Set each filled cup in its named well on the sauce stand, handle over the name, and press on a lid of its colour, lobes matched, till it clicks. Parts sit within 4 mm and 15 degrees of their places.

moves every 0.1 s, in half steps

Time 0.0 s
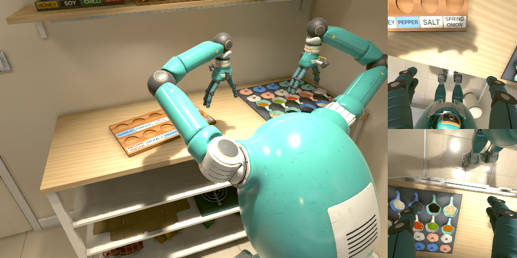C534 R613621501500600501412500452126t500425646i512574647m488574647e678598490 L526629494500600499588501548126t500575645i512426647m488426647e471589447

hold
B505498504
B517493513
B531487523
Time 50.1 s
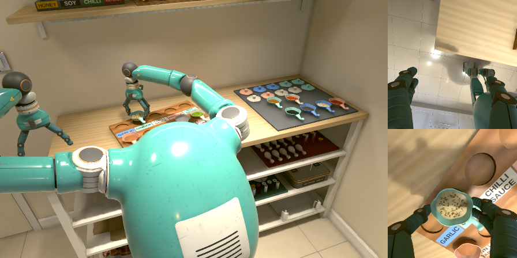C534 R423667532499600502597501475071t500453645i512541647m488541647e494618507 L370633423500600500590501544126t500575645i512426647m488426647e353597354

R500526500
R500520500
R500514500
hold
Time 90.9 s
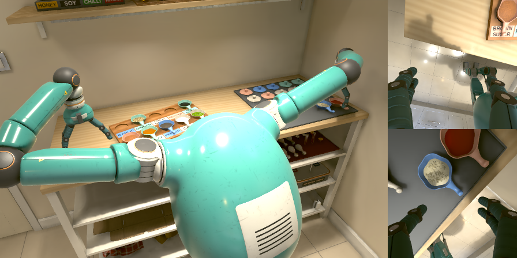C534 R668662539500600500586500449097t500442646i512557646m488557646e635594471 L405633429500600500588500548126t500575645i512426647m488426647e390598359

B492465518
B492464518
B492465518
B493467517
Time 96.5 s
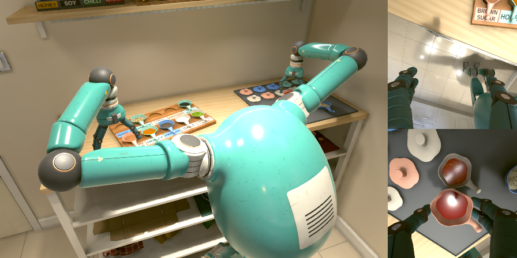C534 R622660566500600501590500457070t500453646i512541647m488540647e653592496 L431633426500600499582501557126t500575645i512426647m488426647e424597355

R372502505
R372500505498496499500
R371500507
R371500507500496500500
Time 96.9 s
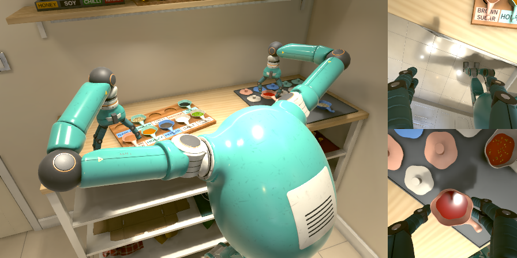C534 R593660567500600501591500459070t500453646i512541647m488540647e646598510 L431633426500600499582501557126t500575645i512426647m488426647e424597355

R374500506499496502500
R372502505499496502500
R372502505500496500500e422536571
R370500505500496500500
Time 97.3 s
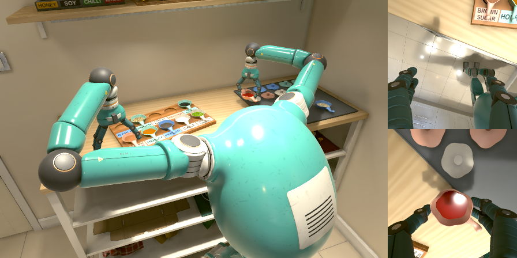C534 R565660569500600501593500462070t500453646i512541647m488540647e632607526 L431633426500600499582501557126t500575645i512426647m488426647e424597355

R371498507502496501500
R373500508
R374500506500498500500
R374500506500496500500
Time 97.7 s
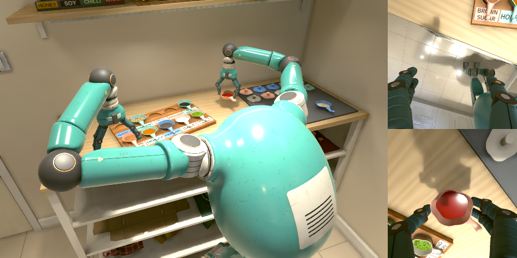C534 R537660570500600501593500464070t500453646i512541647m488540647e609613538 L431633426500600499582501557126t500575645i512426647m488426647e424597355

R374500506
R381500505e387502511
R398500505501498503500
R418500503
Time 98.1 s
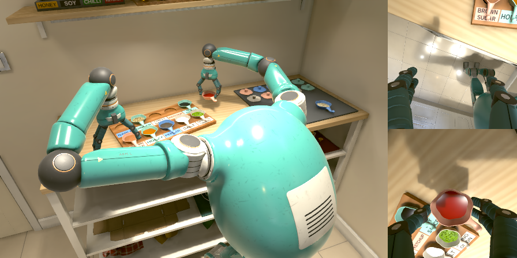C534 R513660571500600501594501466070t500453646i512541647m488540647e584614541 L431633426500600499582501557126t500575645i512426647m488426647e424598355

R443500504
R463500503
R482500502
R496500500
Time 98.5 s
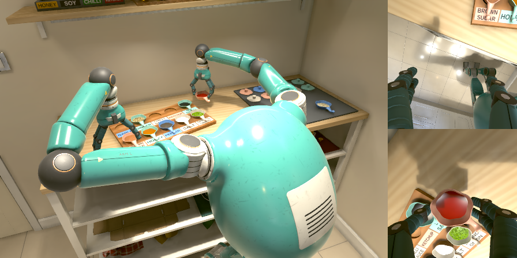C534 R506660571499600501594501466070t500453646i512541647m488540647e574614541 L431633426500600500582501557126t500575645i512426647m488426647e424598355

hold
hold
B500501501
B502505505
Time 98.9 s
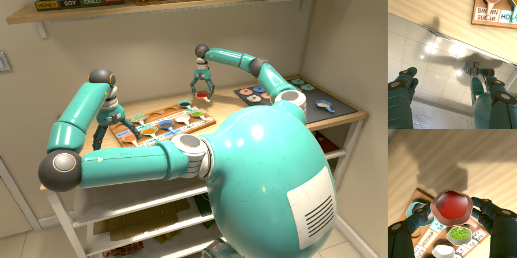C534 R506660571499600501594501466070t500453646i512541647m488540647e574614540 L431633426500600499582501557126t500575645i512426647m488426647e424598355

B505512513
B508520521
B511527528
B512530531
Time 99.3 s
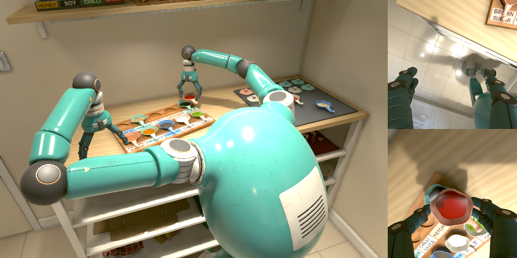C534 R485660565499600501596501473070t500453646i512541647m488540647e559614540 L420633415500600499578501562126t500575645i512426647m488426647e419598346

B512530531
B511527528
B508521522
B505513515
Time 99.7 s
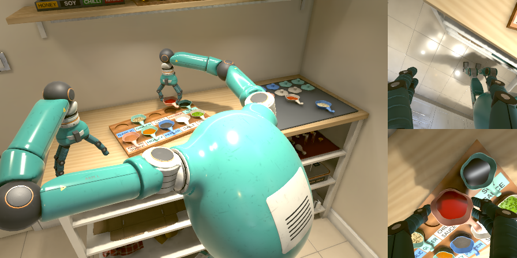C534 R461660557499600501598501480070t500453646i512541647m488540647e536614537 L408633402500600500573500568126t500575645i512426647m488426647e413598332

hold
hold
hold
hold
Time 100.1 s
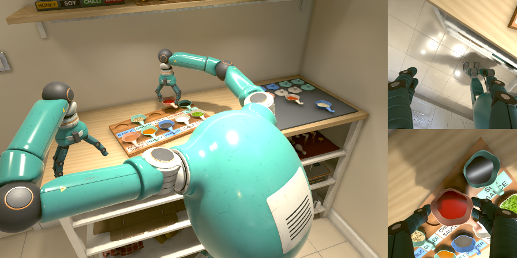C534 R461660557499600501598501480070t500453646i512541647m488540647e533614537 L409632402500600499573501569126t500575645i512426647m488426647e413598330

hold
hold
hold
hold
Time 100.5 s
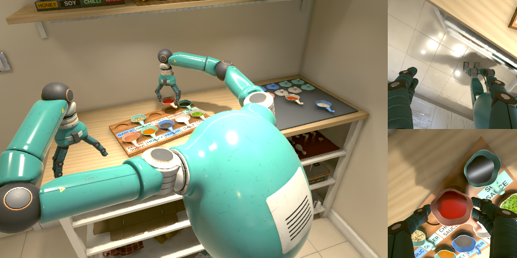C534 R461660557499600501598501481070t500453646i512541647m488540647e533614537 L409633401500600499573501569126t500575645i512426647m488426647e413598330

hold
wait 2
R502508501
R503516502498498499500
R505524503497498496500
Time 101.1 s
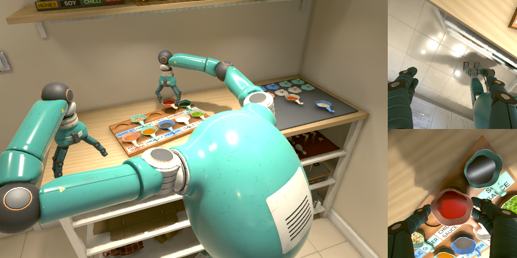C534 R461662557499600501598501481070t500453646i512541647m488540647e533615537 L409633401500600499573501569126t500575645i512426647m488426647e412598330

R503528502496498495500
R502528501
R502526501498498499500
R502524501
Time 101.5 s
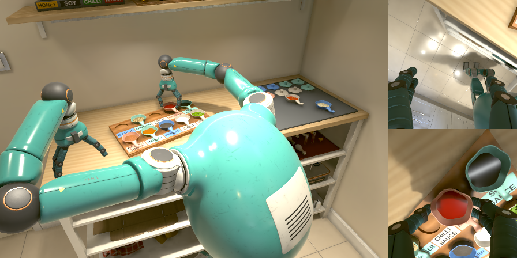C534 R462669557502600499598498483070t500453646i512541647m488540647e533618537 L409633401500600499573501569126t500575645i512426647m488426647e412598330

R500520500
R500514500
R500510500
hold
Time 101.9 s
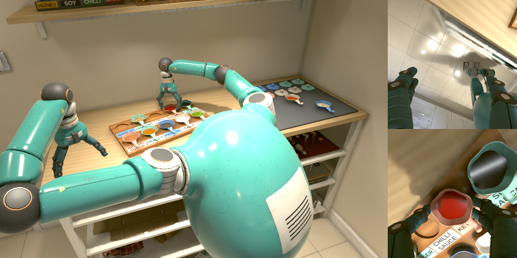C534 R462672557502600499599498483070t500453646i512541647m488540647e533620537 L409633401500600499573501569126t500575645i512426647m488426647e412598330

R500502500
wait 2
Rt500506500i500496500m500496499
R500498500t500502500i500499500m500499500
Rt500499500i500501500m500501500
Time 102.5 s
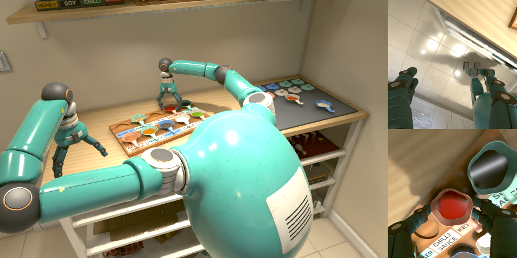C534 R462672557502600499599498483071t500453646i512541647m488540647e533620537 L409633401500600499573501569126t500575645i512426647m488426647e412598330

Rt500498500i500502500m500502500
Rt500496500i500503500m500503500
Rt500496500i500504500m500504500
Rt500488500i500514500m500515500
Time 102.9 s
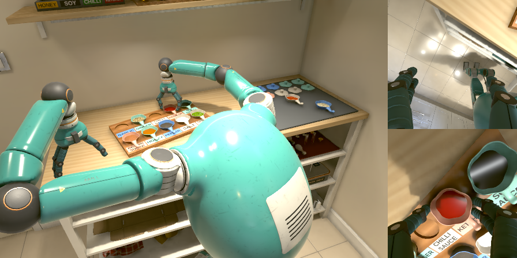C534 R462671557501600499599498483077t500449646i512544647m488543647e533620537 L409633401500600499573501569126t500575645i512426647m488426647e412598330

R500488500t500492500
R500468500
R519456504
R544454507500502500500
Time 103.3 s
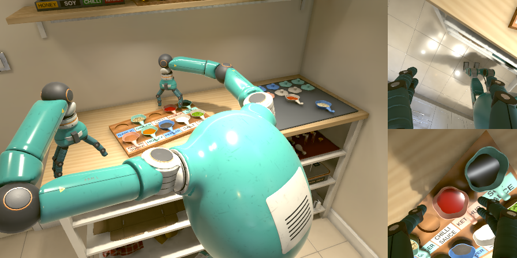C534 R463666557501600499598498483097t500442646i512556647m488556647e534617537 L409633401500600499573501569126t500575645i512426647m488426647e412598330

R579468510500504500500i500501500
R610486513500504500500
R626498516498504499500
R629500515498504499500
